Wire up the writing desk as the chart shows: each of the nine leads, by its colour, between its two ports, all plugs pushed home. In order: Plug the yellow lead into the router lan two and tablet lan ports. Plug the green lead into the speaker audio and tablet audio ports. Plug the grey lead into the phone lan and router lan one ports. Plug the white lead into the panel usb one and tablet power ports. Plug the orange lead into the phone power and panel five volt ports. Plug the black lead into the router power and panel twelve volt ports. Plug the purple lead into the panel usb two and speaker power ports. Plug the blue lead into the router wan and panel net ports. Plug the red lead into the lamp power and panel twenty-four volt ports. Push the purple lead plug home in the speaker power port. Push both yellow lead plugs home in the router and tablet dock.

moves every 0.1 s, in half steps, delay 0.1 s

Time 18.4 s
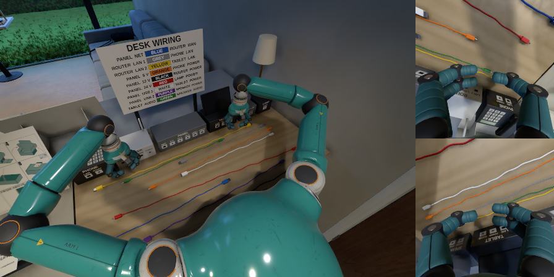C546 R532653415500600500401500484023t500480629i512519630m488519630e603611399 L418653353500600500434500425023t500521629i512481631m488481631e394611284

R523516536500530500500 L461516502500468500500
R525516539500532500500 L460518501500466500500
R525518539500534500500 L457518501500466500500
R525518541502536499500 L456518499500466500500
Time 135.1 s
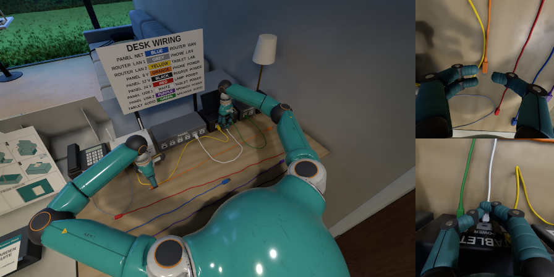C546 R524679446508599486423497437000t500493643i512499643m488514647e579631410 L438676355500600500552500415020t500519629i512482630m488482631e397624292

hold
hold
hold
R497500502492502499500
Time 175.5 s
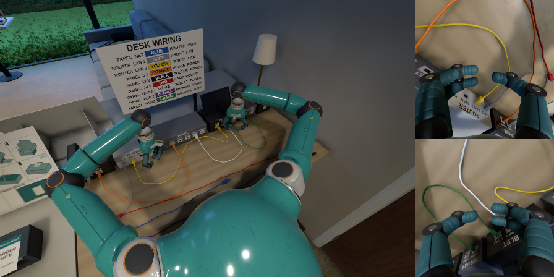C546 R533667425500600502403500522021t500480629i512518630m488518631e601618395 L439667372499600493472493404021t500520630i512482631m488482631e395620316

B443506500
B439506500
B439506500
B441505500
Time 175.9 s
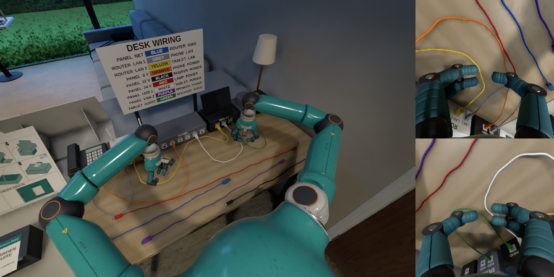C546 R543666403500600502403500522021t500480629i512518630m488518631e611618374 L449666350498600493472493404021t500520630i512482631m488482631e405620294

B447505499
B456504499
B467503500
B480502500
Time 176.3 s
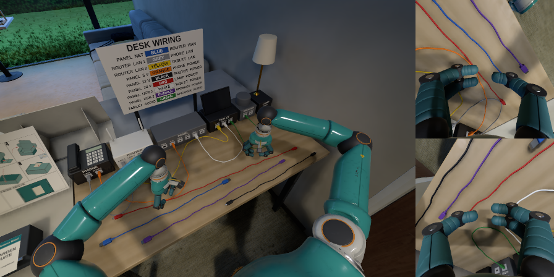C546 R553666380500600502403500523021t500480629i512518630m488518631e621618352 L459666328498600493472493404021t500520630i512482631m488482631e415620273

B493501500
hold
hold
hold
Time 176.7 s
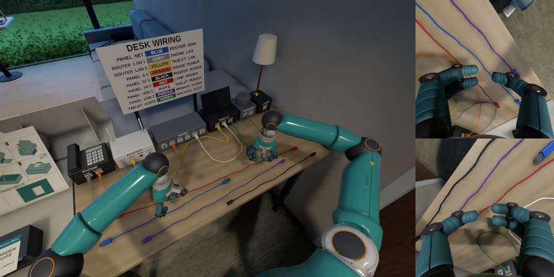C546 R555666376500600502403500522021t500480629i512518630m488518631e623618347 L461666323498600493472493404021t500520630i512482631m488482631e417620268

hold
hold
hold
R503500500 L503500500
R517500505500506500500 L514500502500494500500
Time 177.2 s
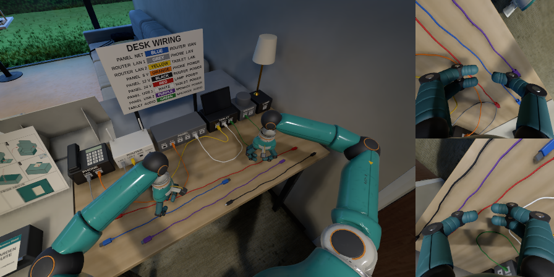C546 R555666376500600502403500522021t500480629i512518630m488518631e623618347 L461666324498600493472493404021t500520630i512482631m488482631e417620268

R536500510500512500500 L529500505500490500500
R559500517500518500500 L546500510502484499500
R578500522500522500500 L561500513502478499500
R589500526498526501500 L574500516503474500500
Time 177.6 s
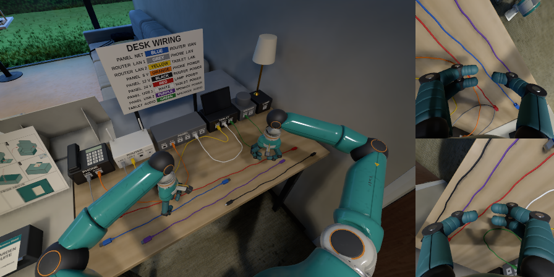C546 R562666378501600502405500530021t500480629i512518630m488518631e628617344 L467666325499600494479493402021t500520630i512482631m488482631e420620271

R596500529498530501500 L582500517503470500500
R601500528500532500500 L584498516503468500500
R601500528499530498500 L584500516502468499500e548488539
R599500526499530498500 L582500517503470498500
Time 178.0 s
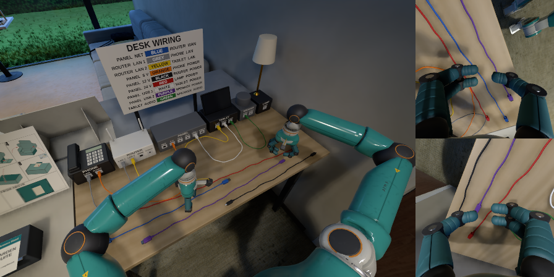C546 R583666385500600501414499550021t500480629i512518630m488518631e638612334 L484666328500600495501495400021t500520630i512482631m488482631e429619281

R598500527500530500500 L582500517503470500500
R599500529500530500500 L585500517503470500500
R599502529500530500500 L585502517503470500500
R598506527500530500500 L578516515503470500500
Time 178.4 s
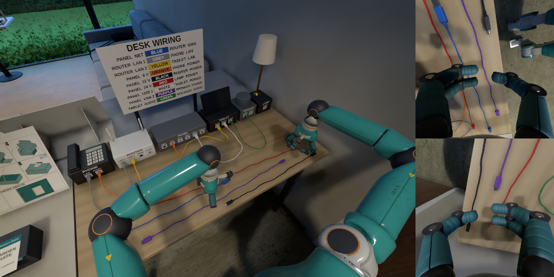C546 R605666391500600500427500568021t500480629i512518630m488518631e643608327 L502666332500600497524497403021t500520630i512482631m488482631e442617289

R594512526500530500500 L570528514503472500500
R578524522500526497500 L554536511503474500500
R559534517500522497500 L539536508503480500500
R540534512500516500500 L527532505502486499500
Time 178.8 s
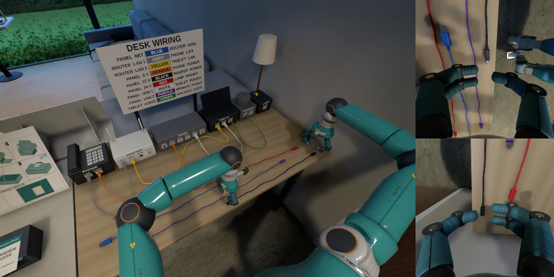C546 R624669396500600500444500583021t500480629i512518630m488518631e645607325 L517672335500600499544499410021t500520630i512482631m488482631e454619295

R526526507500508500500 L518522504500492500500
R512514503 L510512503
hold
R500500500
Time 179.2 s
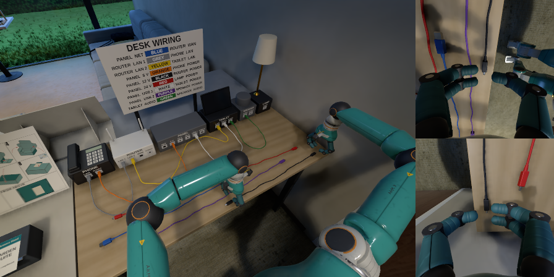C546 R631675398500600499450500587021t500480629i512518630m488518631e644608326 L522677336500600500550500413021t500520630i512482631m488482631e458622297

hold
R500504500 L500504500
R500518503500502500500 L500518500
R499536506 L499536498e493510498
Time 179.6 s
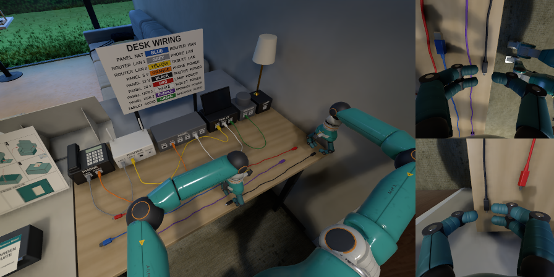C546 R631675398500600500450500587021t500480629i512518630m488518631e644608326 L522677336500600500550500413021t500520630i512482631m488482631e457622297

R499548506 L499546498e494520499
R500550503 L499546498502502499500e496526501
R500540503 L499540498e494522499
R500526500 L500526500
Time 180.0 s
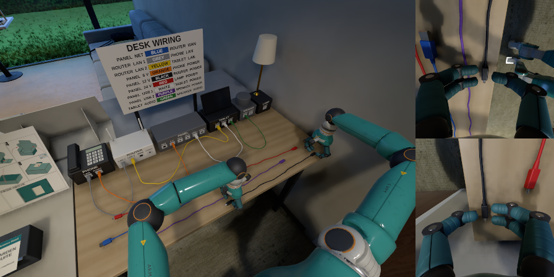C546 R631685399500600499451501587021t500480629i512518630m488518631e644611328 L521686336500600500549500413021t500520630i512482631m488482631e457626297

R500514500 L500514500
hold
R500500500
hold
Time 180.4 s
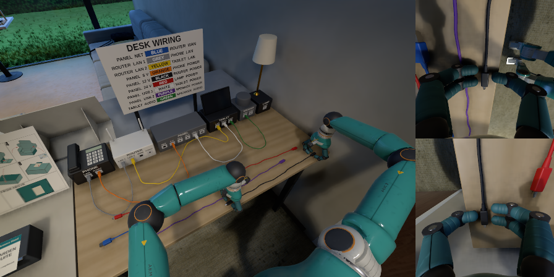C546 R631688399500600500451500587021t500480629i512518630m488518631e643612329 L521689336500600500549500413021t500520630i512482631m488482631e456628297

Rt500504500i500496500m500496500 Lt500496500i500504500m500504500
R500498500t500505500i500495500m500495500 L500500500i500505500m500505500
Ri500495500m500495500 Lt500496500i500505500
R498498501t500503500i500495500m500495500 Lt500496500i500505500m500505500
Rt500503500i500495500m500495500 L500500500i500505500m500505500
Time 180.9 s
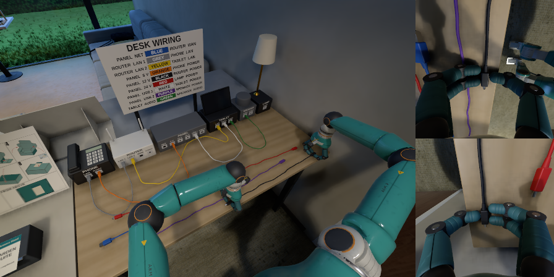C546 R631688399500600500451500587012t500485629i512513631m488514631e643612328 L521689336500600500549500413013t500516630i512486631m488486631e456628297

Rt500503500i500495500m500495500 Lt500497500i500505500m500505500
Rt500501499i500498499m500498499 Lt500501500i500501500m500501500
Rt500507495i500495496m500494496 Lt500494496i500505497m500505497
R500498500t500512491i500490493m500490493 L500498500t500488492i500510494m500510494
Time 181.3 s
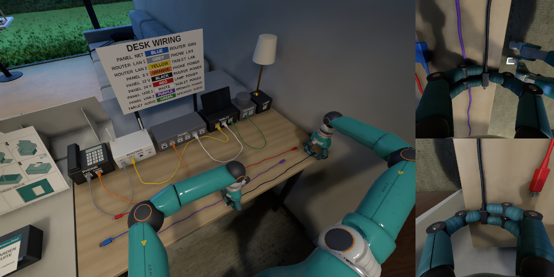C546 R631688399500600500451500587009t500485630i512511631m488511631e643612328 L521689336500600500549500413009t500515630i512489631m488488631e456628297

R500482500t500513491i500489493m500489493 L500488500t500484490i500513492m500513493
R497462500502498499500t500514492i500488494m500488494 L497474500
R485444494500488500500 L490458500500510500500
R467432488500480500500 L483448501500520500500
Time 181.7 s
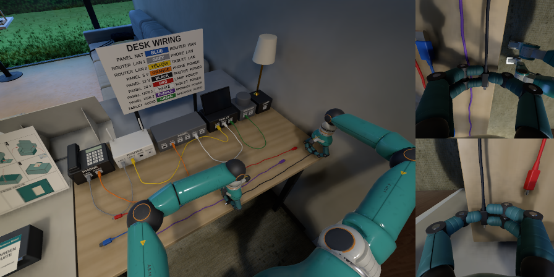C546 R630682399500600500449500586007t500487628i512510630m488510630e644611328 L521685335500600500548500412006t500513629i512490631m488490630e456626297

R449426484500474500500i500488493 L476444501500526500500
R437426481500472500500 L468444502500528500500
R427436478498472501500 L464444500500530500500
R418448473498470501500 L464444500500530500500
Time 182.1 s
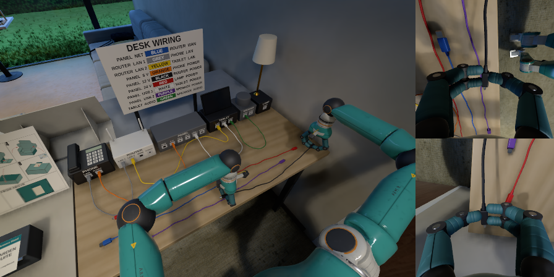C546 R618666395500600501434500575006t500487629i512510631m488510630e644607325 L515673336501600500530500405006t500513629i512490631m488490630e453621295

R411458471500470500500 L463446501501530502500
R411462471500472500500 L460448501501528502500
R409464472498472501500e491510515 L457450501500528500500e476472483
R409462472498472501500 L456452502500530500500
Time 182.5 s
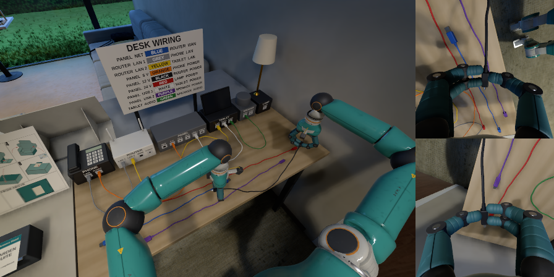C546 R599657389500600501419500558006t500487629i512510631m488510630e643608328 L507662336500600501508501400006t500513629i512490631m488490630e447616292

R408462470498472501500 L454452503500530500500
R409464472498470501500e462516542 L456454502498528501500
R416464474498472501500e458508541 L457454501500528500500e481474482
R425468475500476500500 L460458501501526502500e481462476
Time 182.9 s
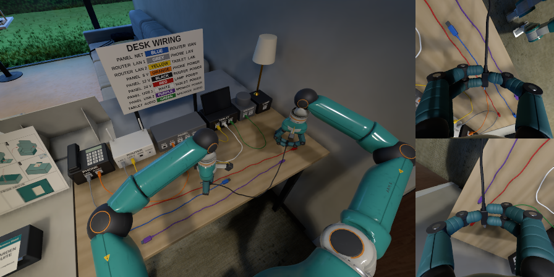C546 R580649383500600501408500539006t500487629i512510631m488510630e636611336 L497651336500600500486500401006t500513629i512490631m488490630e442611288

R440476478500482500500 L466462502501520502500e487466480
R455482485498488501500 L473472501500512500500e490482487
R477490493 L486486501498506501500e495494494
R492496499 L496494501e500494497
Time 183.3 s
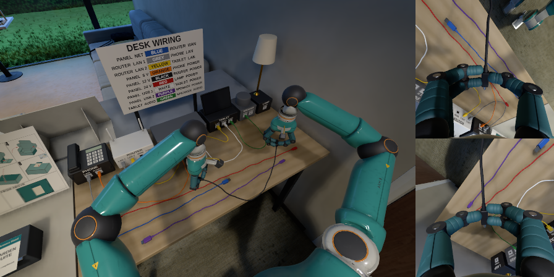C546 R568644378500600500404500528006t500487629i512510631m488510630e629612342 L490644336500600500473500404006t500513629i512490631m488490630e439605284

R500500500500500500500 L502500499500500500500e500500500
Le497504500
hold
hold
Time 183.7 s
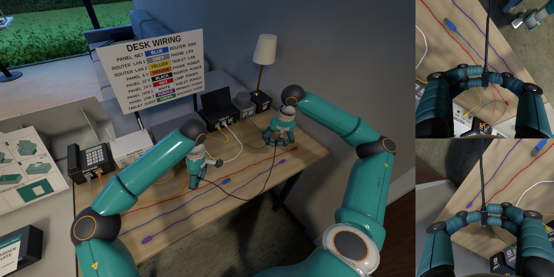C546 R568644378500600500404500528006t500487629i512510631m488510630e628612343 L490644336500600500473500404006t500513629i512490631m488490630e439604284

hold
hold
B504500500
B514500500
L498502504 B527500500
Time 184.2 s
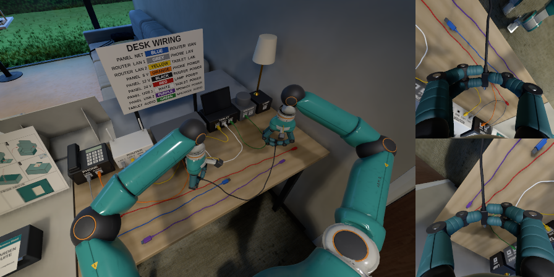C546 R567643379500600500404500528006t500487629i512510631m488510630e628612343 L490644337500600500473500404006t500513629i512490631m488490630e439604285

B540500500
B551500500
B558500500
B560500500
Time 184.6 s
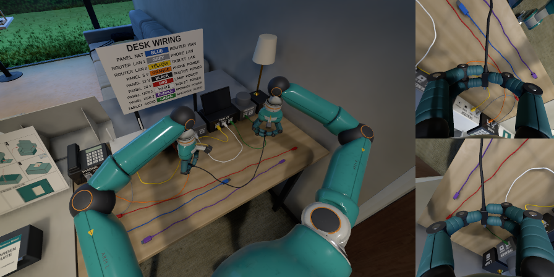C546 R558644395500600500404500528006t500487629i512510631m488510630e620612357 L480644353500600500473500404006t500513629i512490631m488490630e431604298

B559501500
B554501501
B546500501
B535500500
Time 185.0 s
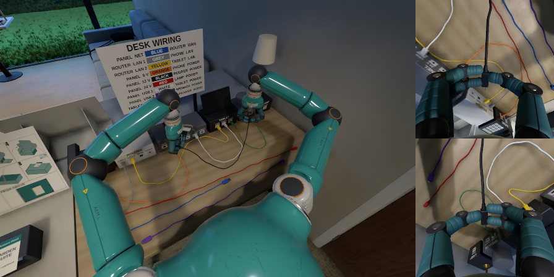C546 R545644417500600500404500527006t500487629i512510631m488510630e606612379 L467644375500600500473500404006t500513629i512490631m488490630e418604320

B521500499
B508500500
hold
hold
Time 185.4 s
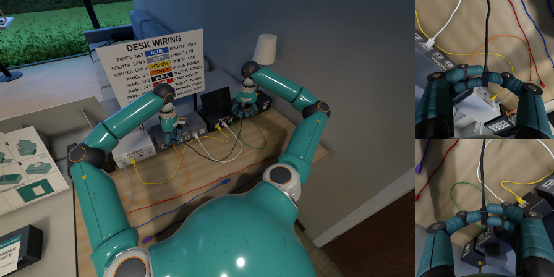C546 R541644424500600500404500528006t500487629i512510631m488510630e601612389 L463644382500600500473500404006t500513629i512490631m488490630e412605330

hold
hold
hold
hold
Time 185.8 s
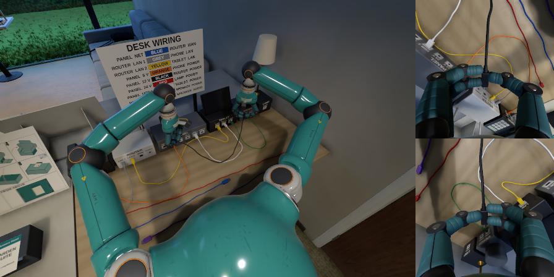C546 R541644424500600500404500528006t500487629i512510631m488510630e601612388 L463644382500600500473500404006t500513629i512490631m488490630e413604329

hold
hold
Rt500513492i500487492m500488493
hold
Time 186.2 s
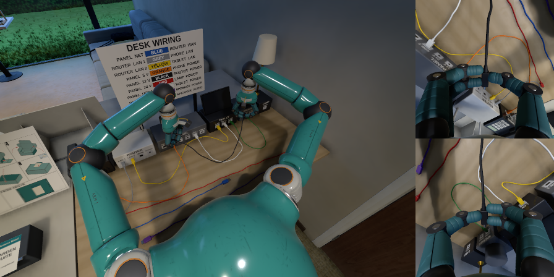C546 R541644424500600500404500528006t500487629i512510631m488510630e601612388 L463644382500600500473500404006t500513629i512490631m488490630e413604329

hold
hold
hold
hold
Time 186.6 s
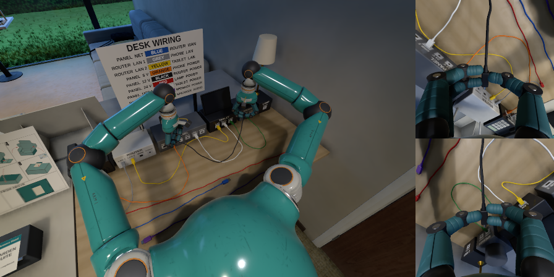C546 R541644424500600500404500528006t500487629i512510630m488510630e601612388 L463644382500600500473500404006t500513629i512490631m488490630e413604329

hold
R485506494500494500500 L486512498500508500500
R469512489500488500500 L469524499500516500500
R446518484500482500500 L454534500500526500500
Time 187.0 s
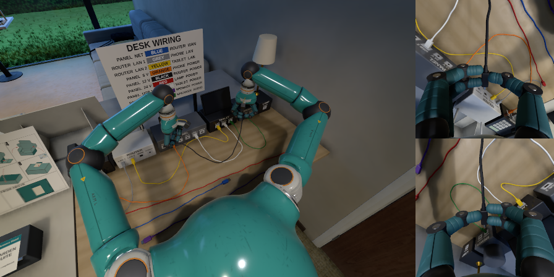C546 R539645423500600500403500525006t500487629i512510630m488510630e601612389 L461646381500600500469500405006t500513629i512490631m488490630e412605329

R431524477500476500500 L449540500500532500500
R421528473500470500500 L443544499500536500500
R415530473500468500500 L443544499500536500500
R411532471498468501500 L443544499500536500500
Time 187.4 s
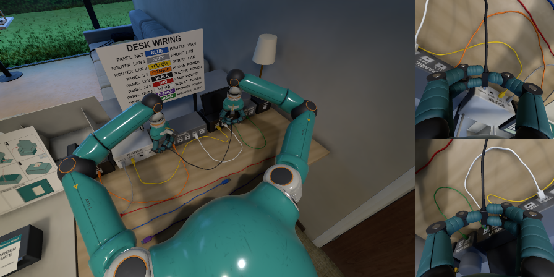C546 R524650418500600500400500505006t500487629i512510630m488510630e592615395 L450654381500600500447500415006t500513629i512490631m488490630e404612325

R411534471498468501500e431516529 L443544499501536502500
R411532471501468502500 L446546502501536502500
R410532469501468502500e428508521 L451550505500536500500
R413532469500468500500e424504516 L460556514500536500500
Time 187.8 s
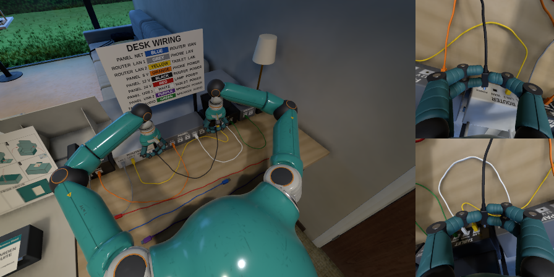C546 R504657411500600500402500481006t500487629i512510630m488510630e577620401 L438664382500600500426500433006t500513629i512490631m488490630e397618321

R414532471500468500500e426508512 L469560519501536502500
R422530475498470501500e431512509 L479560522501528502500
R430524476500474503500 L484556525500518500500
R445520482501482502500 L486542524500510500500
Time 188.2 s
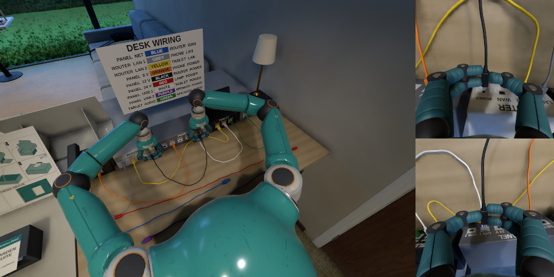C546 R486664405500600500409500459006t500487629i512510630m488510630e561621404 L432677386500600500413500451006t500513629i512490631m488490630e396625320

R460514488501488502500 L488522520
R478508492 L494508512
hold
R500500500500500500500
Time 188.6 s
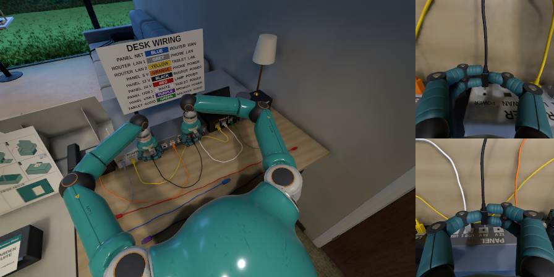C546 R479666403500600500412500452006t500487629i512510630m488510630e552623404 L430682389500600500411500454006t500513629i512490631m488490630e397628322

hold
hold
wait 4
L497500502e501492502
L493500508
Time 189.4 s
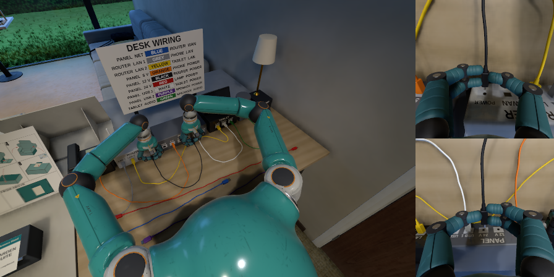C546 R479666403500600500412500452006t500487629i512510630m488510630e552623404 L430682389500600500411500454006t500513629i512490631m488490630e397628322

L493500511
L494502512
L494500512501500502500
L494500512
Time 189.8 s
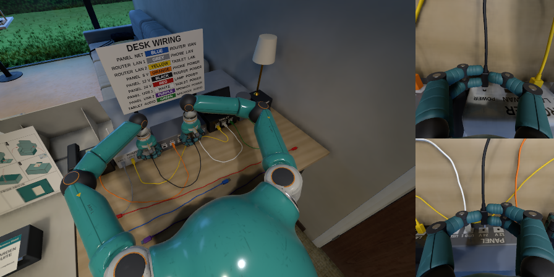C546 R479666403500600500412500452006t500487629i512510630m488510630e552623404 L428682392500600500411500454006t500513629i512490631m488490630e398627323

hold
hold
hold
L495500509
L493498513
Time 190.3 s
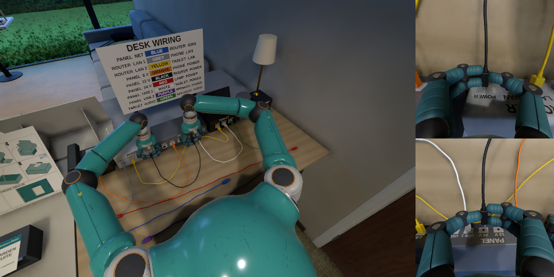C546 R479666403500600500412500452006t500487629i512510630m488510630e552623404 L428682393500600500411500454006t500513629i512490631m488490630e399628323

L490498516
L489500519
L491500515
hold
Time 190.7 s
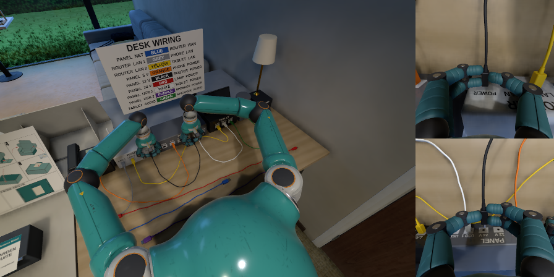C546 R479666403500600500412500452006t500487629i512510630m488510630e552623404 L427682394500600500411500454006t500513629i512490631m488490630e400628325

L497500502
L502500496
L500500497
L498500501
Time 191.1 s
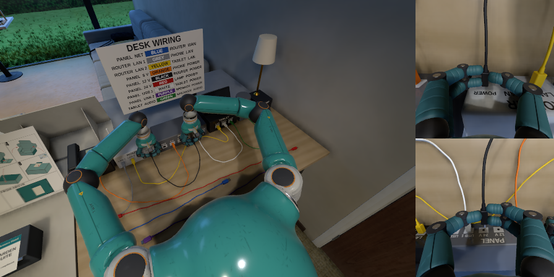C546 R479666403500600500412500452006t500487629i512510630m488510630e552623404 L427682394499600501411500454006t500513629i512490631m488490631e399628324

hold
hold
Rt500513493i500487491
hold
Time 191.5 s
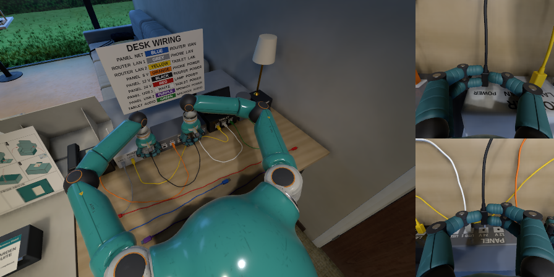C546 R479666403500600500412500452006t500487629i512510630m488510630e552623404 L427682394499600500411500454006t500513629i512490631m488490631e400628324

Lt500489493i500510495m500509495
Lt500496498i500504499m500503499
Lt500501500i500499500m500499500
Lt500502500i500498500m500498500
Lt500504500i500496500m500497500
Lt500504500i500496500m500496500
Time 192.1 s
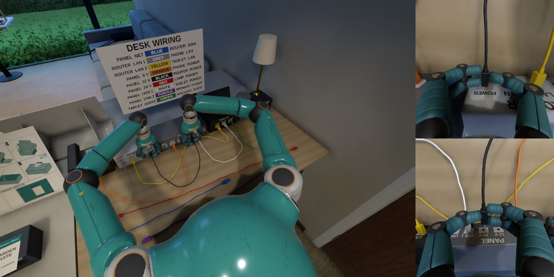C546 R479666403500600500412500452006t500487629i512510630m488510630e552623404 L427682394499600500411500454010t500515630i512488631m488488631e400628324

Lt500505500i500493500m500493500
Lt500503500i500495500
Lt500501500i500497500m500494500
Lm500495500
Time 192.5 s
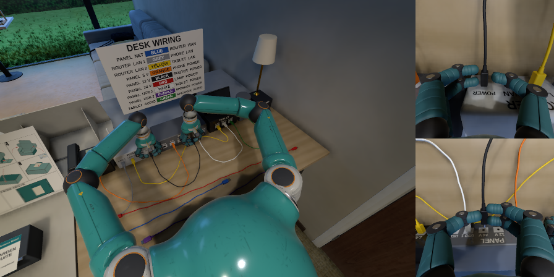C546 R479666403500600500412500452006t500487629i512510630m488510630e552623404 L427682394499600501411500454020t500519629i512482631m488483631e400628324

L501496502m500497499
L503482500
L503466498
L507446487
